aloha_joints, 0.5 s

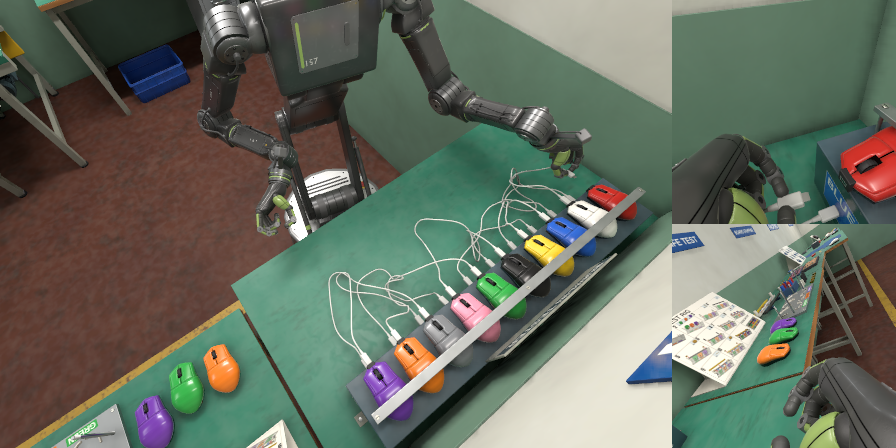R joints -20 25 -24 127 -54 -67 150, 410 -258 101, 92 16 -35, 17 -99 -1, 10, tips 18 29 106, 18 64 107, 6 43 74, -10 40 66, -22 39 60. L joints 24 22 8 87 -22 -87 98, 535 522 102, 51 14 -85, 25 -97 -1, 2, tips 18 -34 107, 20 -58 109, 6 -45 63, -10 -43 56, -22 -42 51. Torso joints 455. Base. Camera 841 -229 855, -47 13 -87, 35 93 -5
[0.427, 0.387, 0.136, 1.526, -0.381, -1.526, 1.711, 0.02, 0.018, -0.034, 0.107, 0.020, -0.058, 0.109, 0.006, -0.045, 0.063, -0.010, -0.043, 0.056, -0.022, -0.042, 0.051, -0.342, 0.429, -0.412, 2.224, -0.951, -1.162, 2.620, 0.10, 0.018, 0.029, 0.106, 0.018, 0.064, 0.107, 0.006, 0.043, 0.074, -0.010, 0.040, 0.066, -0.022, 0.039, 0.060, 0.455, 0.000, 0.000, 0.000]

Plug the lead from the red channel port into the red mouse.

[0.455, 0.385, 0.128, 1.474, -0.387, -1.501, 1.718, 0.00, 0.019, -0.041, 0.103, 0.020, -0.050, 0.104, 0.006, -0.045, 0.063, -0.011, -0.043, 0.055, -0.022, -0.042, 0.051, -0.342, 0.430, -0.412, 2.224, -0.951, -1.162, 2.620, 0.10, 0.018, 0.029, 0.106, 0.018, 0.064, 0.107, 0.006, 0.043, 0.074, -0.010, 0.041, 0.066, -0.021, 0.039, 0.060, 0.455, 0.000, 0.000, 0.000]
